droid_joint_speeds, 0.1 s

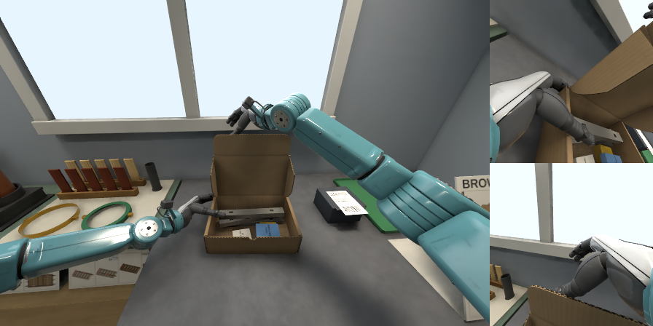R joints 101 13 -61 68 56 -46 63, 731 49 1100, 24 71 -66, 94 1 35, 75, tips 15 2 125, 21 92 126, 4 92 125. L joints 86 48 -98 97 134 12 37, 635 83 867, 18 -97 -14, -96 -20 19, 96, tips 16 12 123, 22 -105 124, 4 -106 125. Torso joints 178. Base. Head 0 29. Camera 216 0 1257, 88 0 -48, 0 -100 0

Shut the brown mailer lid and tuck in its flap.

[-0.14, 0.31, -0.03, 0.95, -0.41, -0.35, 0.71, 0.22, 0.000, 0.000, 0.000, 0.000, 0.000, 0.000, 0.000, 0.000, 0.000, -0.02, 0.00, 0.02, -0.01, -0.02, -0.01, 0.01, 0.00, 0.000, 0.000, 0.000, 0.000, 0.000, 0.000, 0.000, 0.000, 0.000, 0.002, 0.000, 0.000, 0.00, 0.00, 0.00]
